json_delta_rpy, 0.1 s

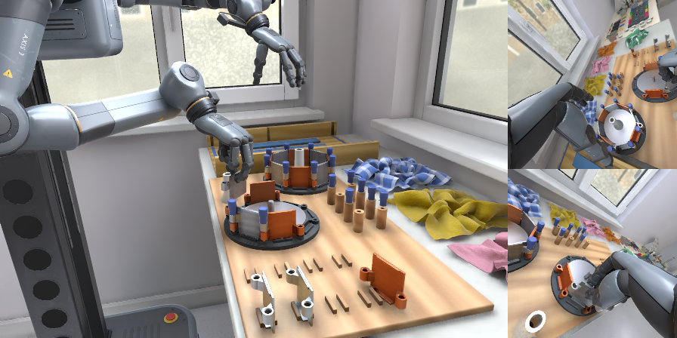R 354 -232 110, 5 -6 -100, 68 -73 8, 0, tips 16 40 122, 24 53 124, 6 53 123, -14 42 56. L 499 -29 274, 1 -1 -100, -65 76 -1, 96, tips 17 13 122, 29 -106 123, 6 -107 125, -18 -107 121. Base. Camera 236 -916 368, 20 92 -34, 97 -23 -4

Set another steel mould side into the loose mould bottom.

{"right": {"position": {"x": 1.5, "y": -1.4, "z": -1.1}, "rotation": {"roll": -0.5, "pitch": -0.8, "yaw": 0.3}}}
